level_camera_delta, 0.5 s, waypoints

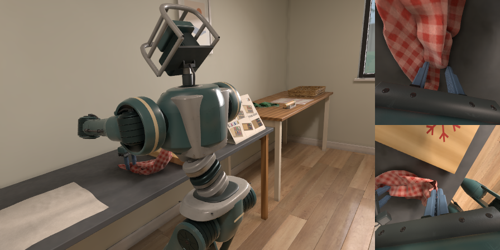R -110 373 1195, 0 100 0, 99 0 -13, 2. L -340 511 1206, 0 100 0, -55 0 -84, 38. Base. Camera 1336, -2 25 97, 100 8 0

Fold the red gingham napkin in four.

R500500500500500500503 L501500501500500500480 B500500500
